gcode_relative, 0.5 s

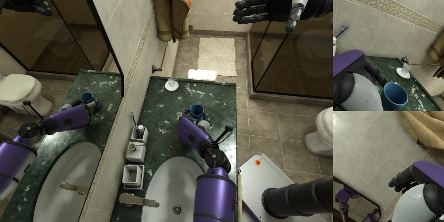R 669 -5 538, -12 99 0, 99 12 -3, 168, tips 26 -18 216, 37 182 218, 7 183 219, -22 184 213, -49 181 180. L 678 256 87, 48 -69 -54, -82 -57 0, 39, tips 26 -37 218, 26 -127 220, 11 -79 109, -18 -74 99, -39 -73 89. Camera 347 611 950, 44 -23 -87, -57 -82 -7

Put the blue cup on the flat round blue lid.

T2 G91 G1 X-1.4 Y1.8 Z3.4 A0.0 B0.0 C0.0 S52.3
T2 M100 (thumb) 0.0 10.5 0.2
T2 M100 (index) -0.2 -9.3 0.2
T2 M100 (middle) 0.0 4.1 14.5
T2 M100 (ring) 0.3 2.4 10.3
T2 M100 (little) 1.3 3.2 7.2
